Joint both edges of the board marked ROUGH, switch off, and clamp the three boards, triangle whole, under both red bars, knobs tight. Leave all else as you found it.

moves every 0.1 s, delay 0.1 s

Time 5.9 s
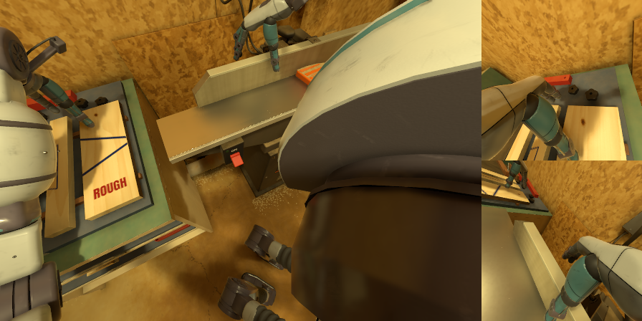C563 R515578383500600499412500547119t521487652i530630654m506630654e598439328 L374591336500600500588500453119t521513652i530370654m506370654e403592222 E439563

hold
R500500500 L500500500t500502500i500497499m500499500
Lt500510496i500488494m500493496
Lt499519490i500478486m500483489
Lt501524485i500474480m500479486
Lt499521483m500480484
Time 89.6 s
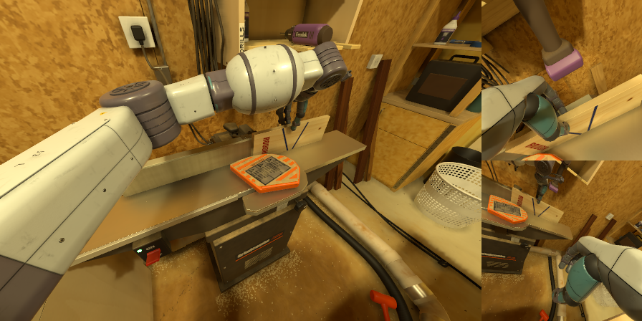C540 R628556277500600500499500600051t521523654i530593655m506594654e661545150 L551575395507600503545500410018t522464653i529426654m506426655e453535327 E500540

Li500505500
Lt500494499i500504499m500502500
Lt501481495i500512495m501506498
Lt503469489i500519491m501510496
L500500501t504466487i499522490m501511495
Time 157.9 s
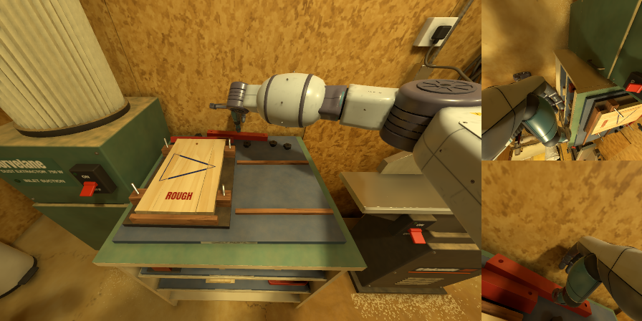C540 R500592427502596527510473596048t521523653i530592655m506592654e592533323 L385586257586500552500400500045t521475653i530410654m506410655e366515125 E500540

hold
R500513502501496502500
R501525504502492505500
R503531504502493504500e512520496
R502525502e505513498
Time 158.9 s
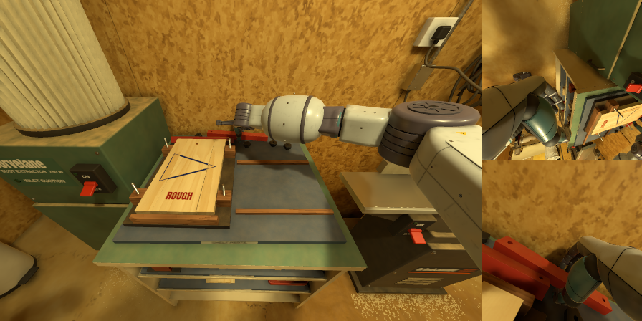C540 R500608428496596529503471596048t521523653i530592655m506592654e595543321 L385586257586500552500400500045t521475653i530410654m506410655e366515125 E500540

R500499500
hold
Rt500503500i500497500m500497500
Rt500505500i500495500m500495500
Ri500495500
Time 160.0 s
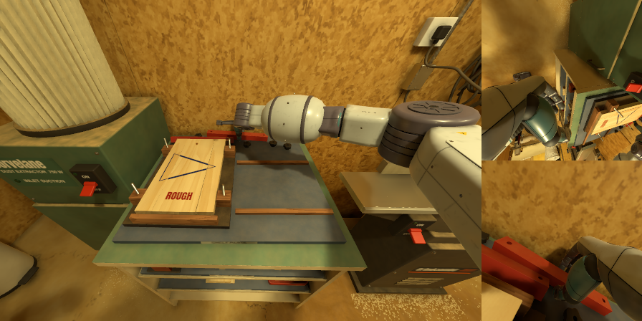C540 R500607429496596529503471596034t522530653i530584655m506584655e595543321 L385586257586500552500400500045t521475653i530410654m506410655e366515125 E500540

Rt503529491i499480494m500489497
Rt503533489i499478493m500489496
Rt503534488i499478492m501488496
Rm501488496
Ri500478493
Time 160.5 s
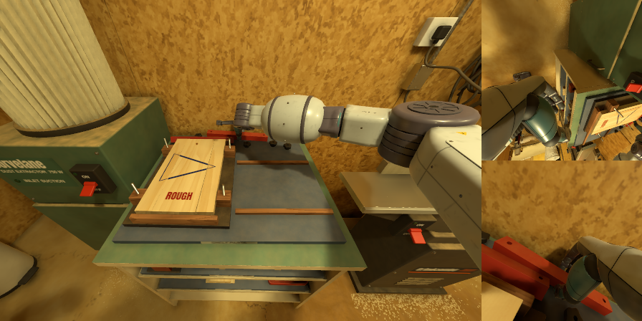C540 R500607428496596529503471596029t521532653i529582654m506582654e595543322 L385586257586500552500400500045t521475653i530410654m506410655e366515125 E500540

hold
hold
R500494499
R500487498
R500473496
R499462493e504478499
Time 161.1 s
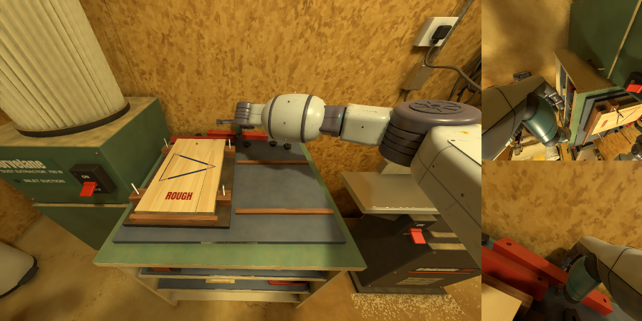C540 R500605428496596529504471596029t521532653i529581654m506582654e596542321 L385586257586500552500400500045t521475653i530410654m506410655e366515124 E500540

R496453489e505472498
R493451484499500498500e503472498
R487454475498499497500e499472499
R482458466498499496500e497472499
R478470455499499497500e499476498
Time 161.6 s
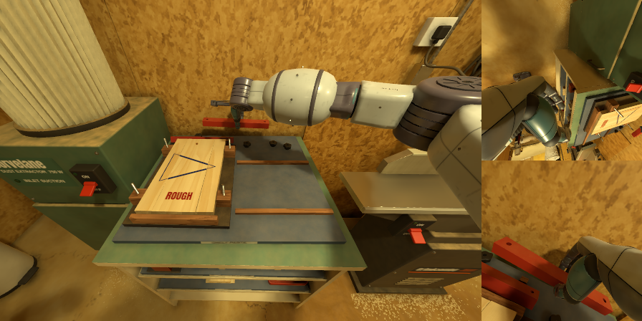C540 R497585421498596529503471596029t521532653i529581654m506582654e597530320 L385586257586500552500400500045t521475653i530410654m506410655e366515125 E500540

R476483446e498484499
R475494441499500499500e497491500
R474497440e495493501
R474501439e490495503
R474500439e486495504
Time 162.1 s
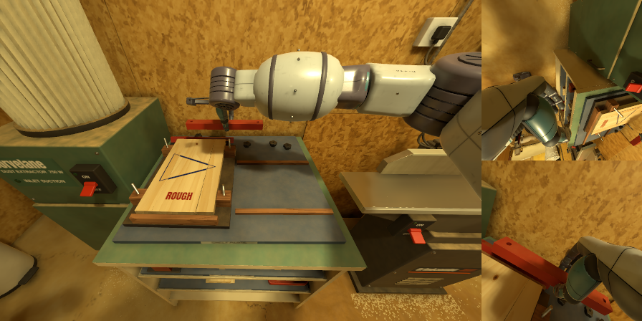C540 R486576396500596528501472596029t521532653i529581654m506582654e597522320 L385587257586500552500400500045t521475653i530410654m506410655e366515125 E500540

R474500439e483496505
R473498440e479494506
R473501439e476495506
R474501439e473494507
R474499440e467494507
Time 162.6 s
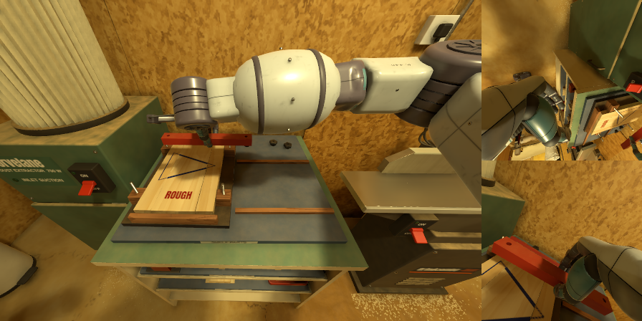C540 R474575365500596528501472596029t521532653i529581654m506582654e589519322 L385585257586500552500400500045t521475653i530410654m506409655e367515124 E500540

R475504439e464499508
R475501444e462497507
R478502449e463497506
R481505458e466485502
R486509467e470482500
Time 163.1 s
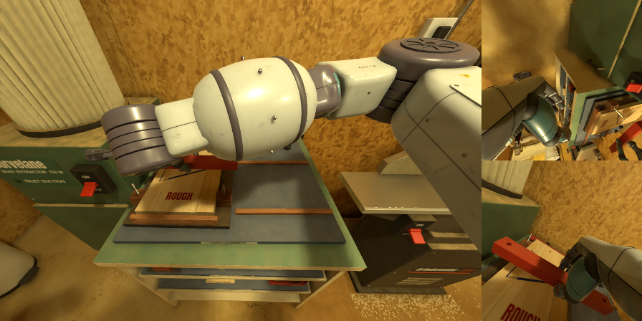C540 R462576337500596528501472596029t521532653i529581654m506582654e573518325 L385587257586500552500400500045t521475653i530410654m506410655e366515125 E500540

R490506478e476482498
R494507485e485490499
R497503493e492494499
Re498495499
hold
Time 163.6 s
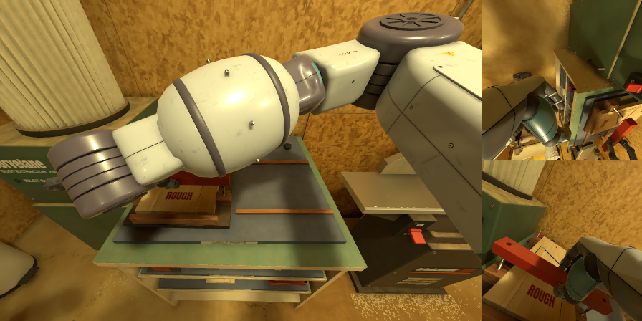C540 R458580326500596528501472596029t521532653i529581654m506582654e563511325 L385587257586500552500400500045t521475653i530410654m506410655e366515125 E500540

hold
hold
R500503502498500501500
R500506504495500501500
R500506504495500501500
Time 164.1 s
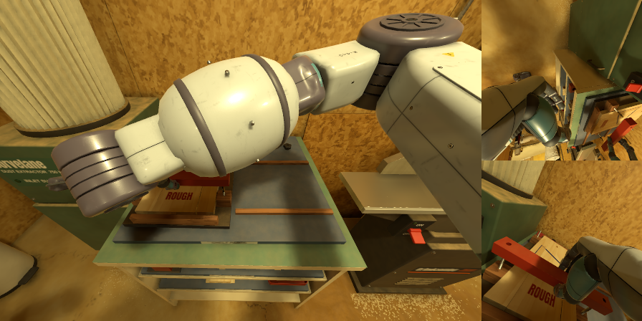C540 R458581327500597526501474597029t521532653i529581654m506582654e563512325 L385587257586500552500400500045t521475653i530410654m506410655e366515125 E500540

R500503503
hold
hold
R500502499
R500504499
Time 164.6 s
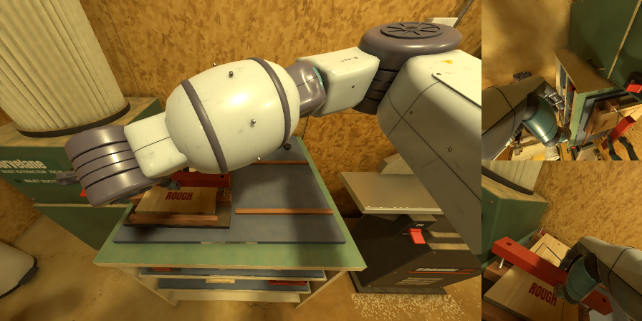C540 R458583328499597522501478597029t521532653i529581654m506582654e565514326 L385587257586500552500400500045t521475653i530410654m506410655e366515125 E500540

R500506500
R500505500
R500506500
R500505500t504534488m500490497
R500503500
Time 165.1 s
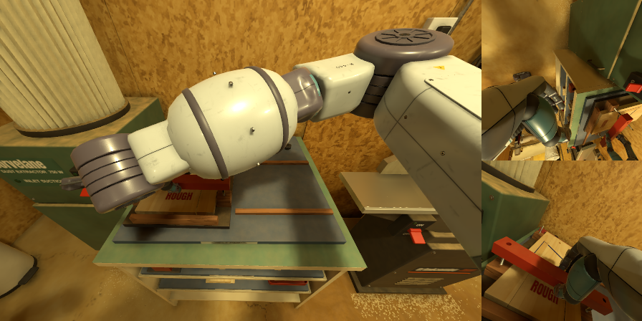C540 R458586327500597522501478597029t521532653i529581654m506582654e564516326 L385587257586500552500400500045t521475653i530410654m506410655e366515125 E500540

hold
hold
R500505500e499500500
R500511500e499504501
R500515500e497506501
R500514500
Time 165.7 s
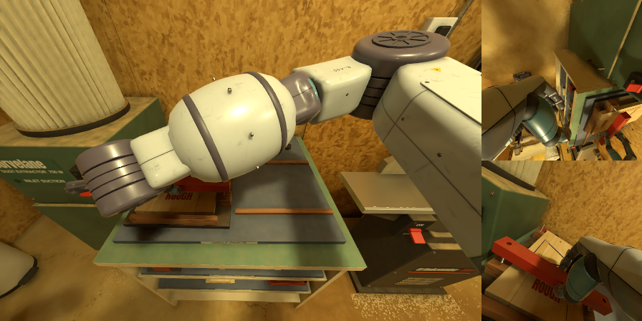C540 R458588327500597522501478597029t521532653i529581654m506582654e564517326 L385587257586500552500400500045t521475653i530410654m506410655e366515125 E500540

R500514500
R500514499
R500509500
hold
hold
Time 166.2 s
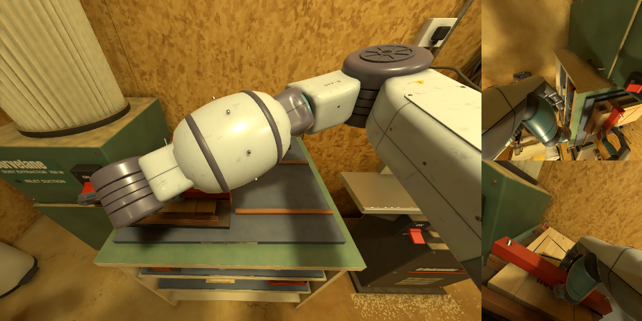C540 R458595327499597522501478597029t521533653i529581654m506582654e563521327 L385587257586500552500400500045t521475653i530410654m506410655e366515125 E500540

Rt502518495i500489497m500494498
Rt500499500i500499500m500499500
Ri500501500m500501500
Rt500499500
Rt500499500i500501500m500501500
Rt500498500m500501500
Rt500494500i500504499m500505499
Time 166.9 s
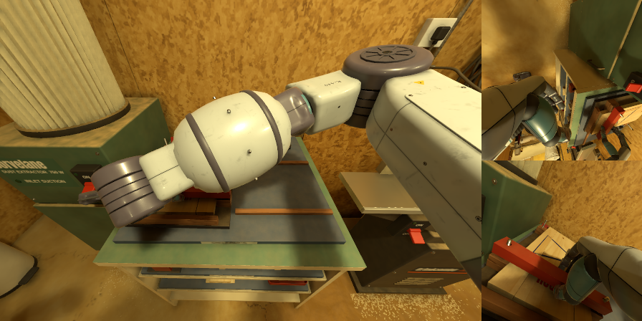C540 R458595328499597522502478597032t521531653i529584655m505584655e563522327 L385587257586500552500400500045t521475653i530410654m506410655e366515125 E500540

Rt500490501i500509500m500508500
Rt500490501i500508500m500506500
Rt501490501i500504500
Rt501490501
R500503499t501490501i500499500
Rt500490501
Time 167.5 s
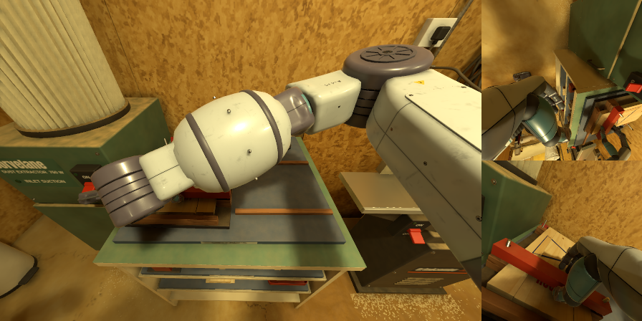C540 R458594328499597522502478597044t522527652i530592654m505591654e563521327 L385587257586500552500400500045t521475653i530410654m506410655e366515125 E500540

hold
R500496499t500490501
R500484499e502488498 Le500500501
R500472500t500496501e503481497
R500465500t500505500e505479496
R500472499t500507500e505483497
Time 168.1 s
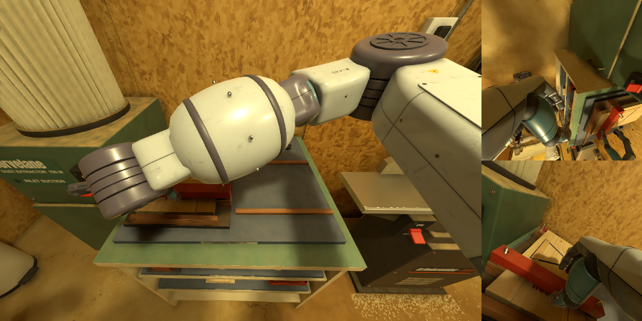C540 R458585328499597523502478597052t522519654i529591654m505591654e564515326 L385587257586500552500400500045t521475653i530410654m506410655e366515125 E500540

R500485500e502490498
R500497500e502497500
Re500500500
hold
hold
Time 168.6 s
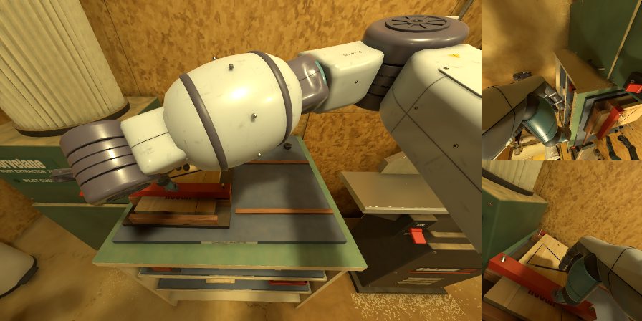C540 R458580327499597522502478597047t522524654i529591654m505591654e565512325 L385586257586500552500400500045t521475653i530410654m506410655e367514124 E500540

hold
hold
R502495504492498500500t500499500i500502500m500502500
R507490510485495499500
R521488524483491499500
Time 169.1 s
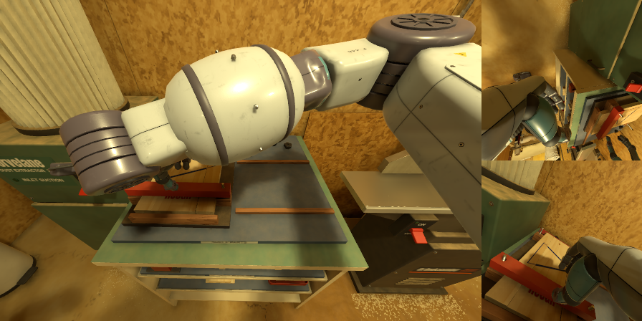C540 R459578328500599513499487599049t522523654i530592654m505593654e570512325 L385585257586500552500400500045t521475653i530410654m506410655e367514124 E500540

R534491536486488499500e564505489
R544495545491487500500
R548497548496487500500
R550500549499487500500e564513480
R550500550501487500500e559511477
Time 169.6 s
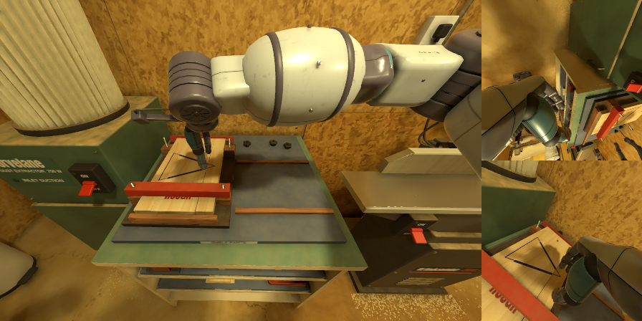C540 R476576346501600499479501598050t521523654i530593654m505593654e594516320 L385585257586500552500400500045t521475653i530410654m506410655e367514124 E500540

R550500550501487501500e552514477
R550500549500487501500e547514477
R550501549500487501500e541514478
R549500549500487501500e532511481
R549501549500486500500e526512484
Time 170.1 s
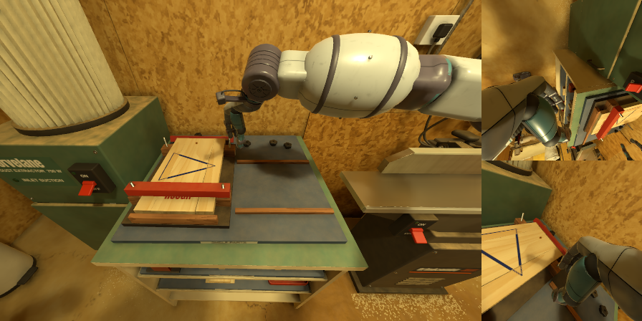C540 R500576371500600500457500591050t521523654i530593654m505593654e619521309 L385585257586500552500400500045t521475653i530410654m506410655e367514124 E500540

R549500549501485500500e522512486
R549500549501485500500e517513489
R549500549500485501500e510513494
R548500549500484501500e503512499
R547503548500485500500
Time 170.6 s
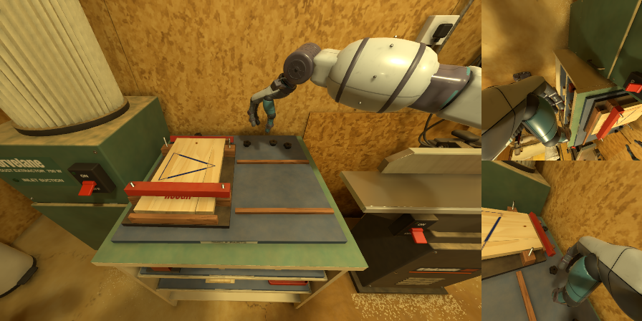C540 R524575396500600499436500577050t521523654i530593654m505593654e629527303 L385585257586500552500400500045t521475653i530410654m506410655e367514124 E500540

R540512540501488500500
R530525531501491500500
R519537519
R510541511e498518502
R505536505e501513499
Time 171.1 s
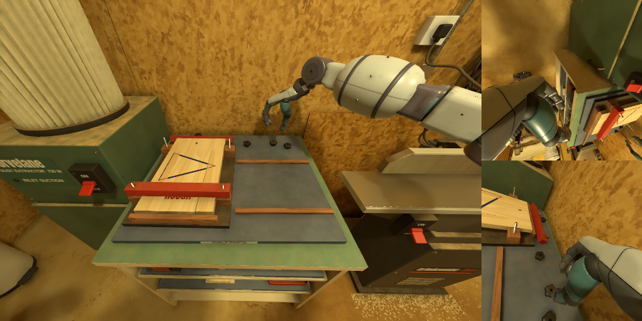C540 R540586412499600500424500565050t521523654i530593654m505593654e627537305 L385585257586500552500400500045t521475653i530410654m506410655e367514124 E500540

R503524502
R501512501
R500504500
hold
hold
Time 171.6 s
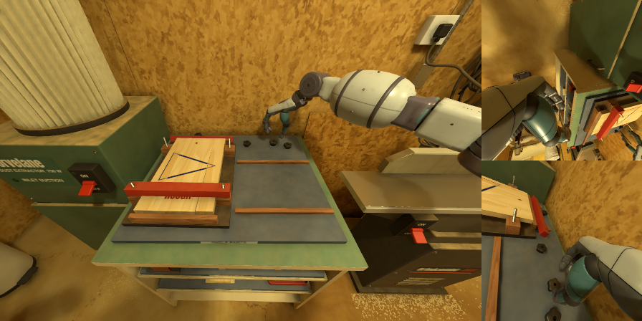C540 R541595413500600500424500565050t521523654i530593654m505593654e627541305 L385585257586500552500400500045t521475653i530410654m506410655e367514124 E500540

hold
R500508500
R499517501
R499523501
R499523502
R499521501
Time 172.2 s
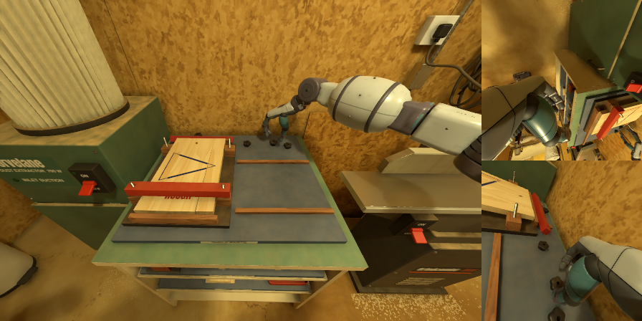C540 R541600413500600500424500565050t521523654i530593654m505593654e626544305 L385585257586500552500400500045t521475653i530410654m506410655e367514124 E500540

R499520500e499506500
R500513500
R500505501
hold
hold
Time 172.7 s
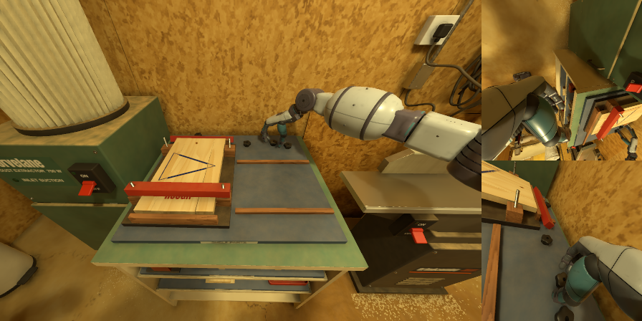C540 R541608413500600500424500565050t521523654i530593654m505593654e626547305 L385585257586500552500400500045t521475653i530410654m506410655e367514124 E500540

hold
Rt500505500i500497500m500496500
Rt500506500i500495500m500495500
Rt500506500m500495500
Rt500505500i500495500m500495500
Rt500505500i500495500m500495500
Rt500505500m500495500
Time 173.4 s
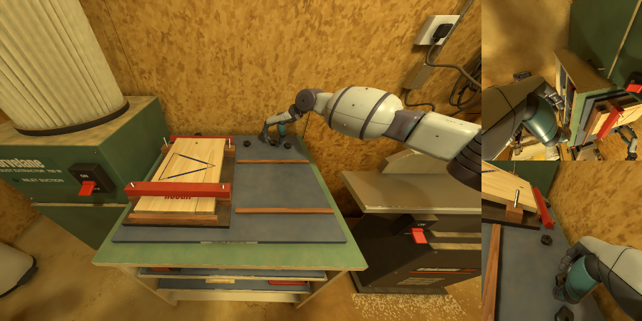C540 R540608414500600500424500565038t522529654i529588654m505588654e626547305 L385585257586500552500400500045t521475653i530410654m506410655e367514124 E500540

Rt500505500i500495500m500495500
Rt500500499i500495500m501500500
hold
Rt501514496i500494498m500495498
Rt502526493i500488496m500491497
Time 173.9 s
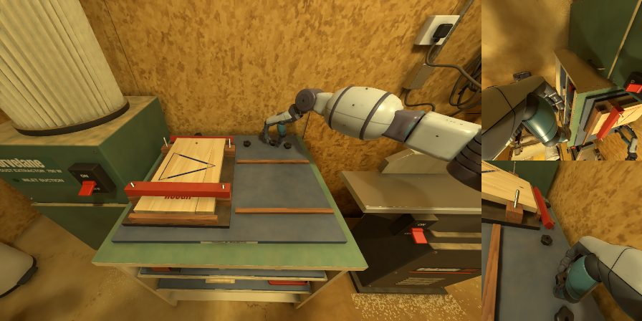C540 R540608414500600500424500565032t522531653i530582655m506584655e626547305 L385585257586500552500400500045t521475653i530410654m506410655e367514124 E500540

Rt501519496i500492498m500493498
Rt501518496i500492498m501491498
Rt500520494i500490497m501489496
Rt501522493i499489496m501488496
hold
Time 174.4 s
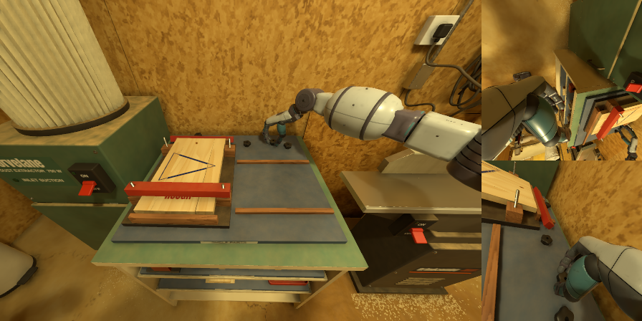C540 R540608414500600500424500565025t523537653i530579654m505585655e626547305 L385585257586500552500400500045t521475653i530410654m506410655e367514124 E500540

Ri499490497
hold
hold
R500492499
R500482499500499500500
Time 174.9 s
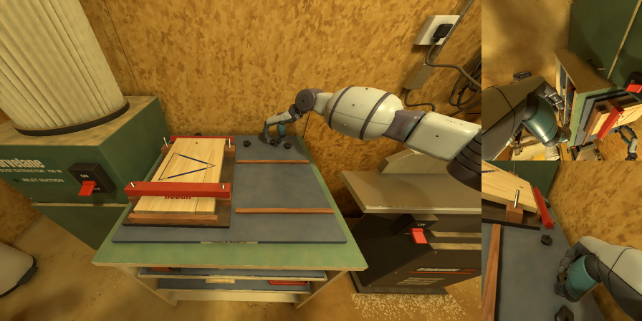C540 R540608414500600500424500565024t523537653i530579654m505584655e626547305 L385585257586500552500400500045t521475653i530410654m506410655e367514124 E500540

R499466498500498500500
R498456497500497500500e501481500
R498449497t500523492i499488496m501487495e500476501
R497448496499497500500t500521494i499490497e498476502
R492453488499496499500e499479501
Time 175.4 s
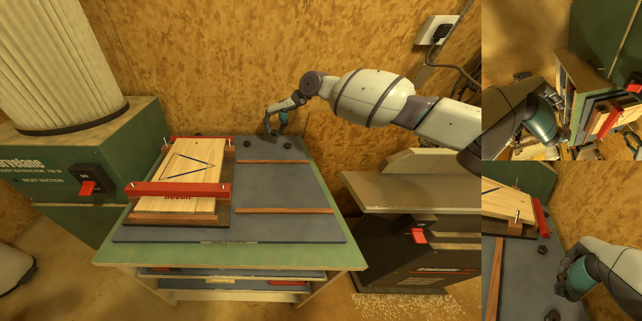C540 R540591413500600501422499563024t523537653i530579654m505584655e626540305 L385585257586500552500400500045t521475653i530410654m506410655e367514124 E500540

R485461477499494498500t500523493i500489497e502482498
R476477462498491497500t500522493e505486495
R469491451497489496500t500525492i500488496m501487495e504490496
R464500444497489495500t501528490i499486495m501485494e503495498
R463501443497489495500t501531488i499484494m501484494e500495500
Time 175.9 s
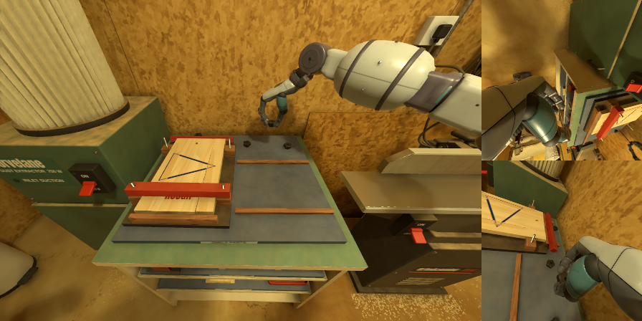C540 R531576399504600499415504553024t522537653i530578654m505584655e628532304 L385586257586500552500400500045t521475653i530410654m506410655e367515125 E500540

R463501443496488496500e497494502
R463498443496488496500e496491502
R463502442496488495500e493495505
R463501442497487495500e490495507
R462501443498486495500e487494509
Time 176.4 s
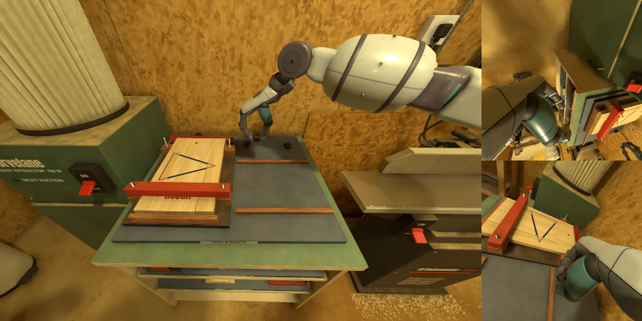C540 R514575370513599497407513535023t522537653i530578653m505584655e627528304 L385585257586500552500400500045t521475653i530410654m506410655e367514124 E500540

R463500443498486495500e483492511
R462501442498486495500e479491513
R463500443498486495500e476489514
R465502446498487496500e473493515
R469505452498489496500e475495514
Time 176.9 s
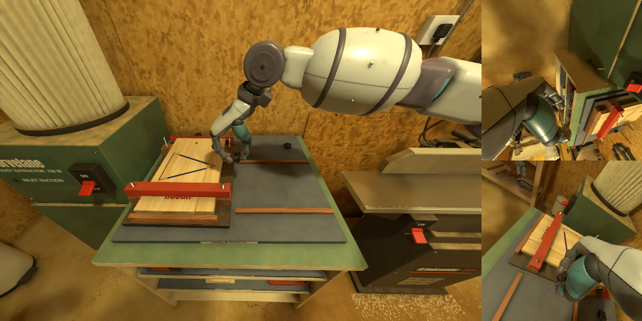C540 R496576341522597499403522512023t522537653i530578653m505584655e618524310 L385585257586500552500400500045t521475653i530410654m506410655e367514124 E500540

R478509466498493498500e482499510
R488511481
R496508493
R499504498t500524492i499489496m501485494
Rt499520494i499491498m501487495
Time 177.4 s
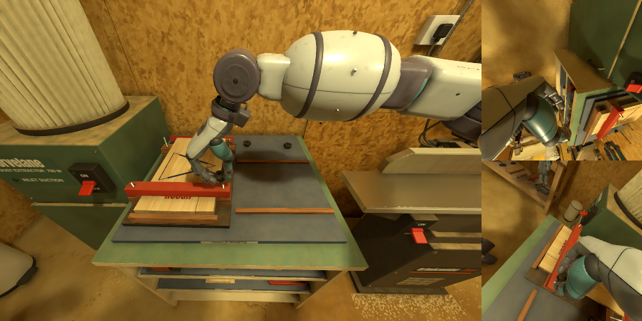C540 R487579326526597500403526501023t522537653i530578653m505584655e610523314 L385585257586500552500400500045t521475653i530410654m506410655e367514124 E500540

hold
hold
R500504498
R501508496
R501509497
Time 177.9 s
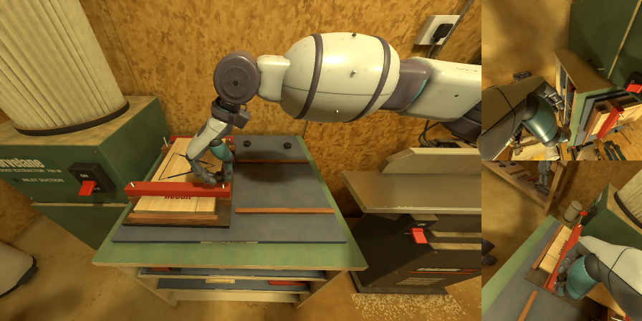C540 R487580325526597500403526501024t521536653i530578654m505584655e610523314 L385585257586500552500400500045t521475653i530410654m506410655e367514124 E500540

R501506499
R502504500
R504502500
R504501500500500502500
R503500499500500505500t501523493i499490497m502486495
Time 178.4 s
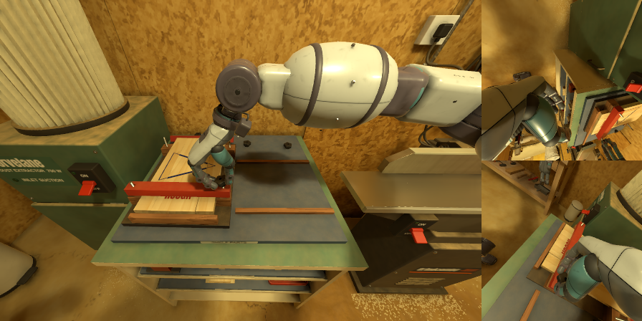C540 R488583324526597499403526501024t521537653i530578654m505584655e612525314 L385585257586500552500400500045t521475653i530410654m506410655e367514124 E500540

R505501499501500510500t501526491i499488495m502485494
R506501500501500514500t502530489i499486494m501484493
R507501501500500516500t501526491i500488496m501485494e532522481
R506503501500500515500t502529490i500487496m501484494
R504505501500500509500t502531488i500486495m501483493
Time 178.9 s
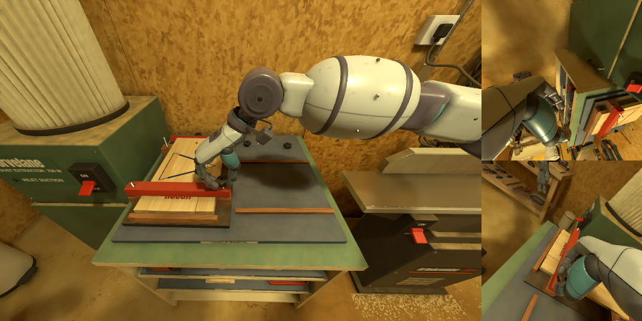C540 R489583324508600500400508501024t521537653i530577653m506584654e622533308 L385585257586500552500400500045t521475653i530410654m506410655e367514124 E500540

R502507500t502531489i499485495
R500506501
hold
R501500501
hold
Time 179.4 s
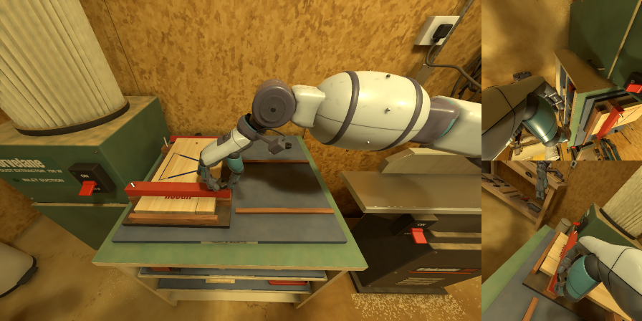C540 R489585324500600500400500501023t521537653i530577653m506584654e626537306 L385585257586500552500400500045t521475653i530410654m506410655e367514124 E500540

hold
Rt501516496i499493498m501491498
Rt500501500i500499500m500499500
Rt500499500i500501500m500501500
hold
Rt500500499i500501500
Rt500499500m500501500
Rt500495500i500505500m500504500
Rt500488500i499511500m500509500
